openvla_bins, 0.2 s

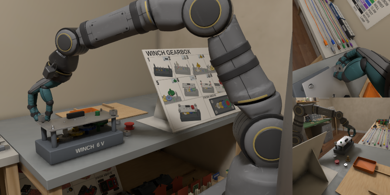R -268 50 687, 2 98 20, -91 -6 40, 15, tips 11 27 104, 20 54 105, 6 54 105. Base. Camera 290, -1 -98 -20

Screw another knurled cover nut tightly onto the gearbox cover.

127 127 128 129 210 146 0 128 128 128 128 128 128 128 128 128 128 128 128
